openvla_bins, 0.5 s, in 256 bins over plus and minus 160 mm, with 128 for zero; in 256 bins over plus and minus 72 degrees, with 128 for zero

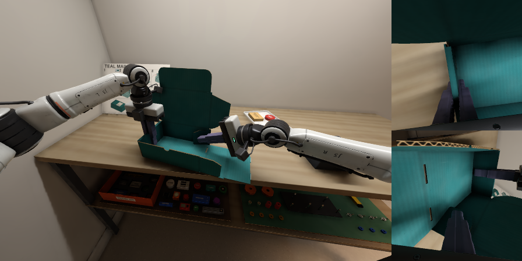R 24 35 523, -72 11 69, -38 -89 -26, 0. L -181 47 543, 0 83 56, 95 18 -27, 9. Base. Head 10 34. Camera 364, 0 -83 -55

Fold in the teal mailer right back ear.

145 138 111 126 127 124 4 128 128 128 128 128 128 0 128 128 128 128 128
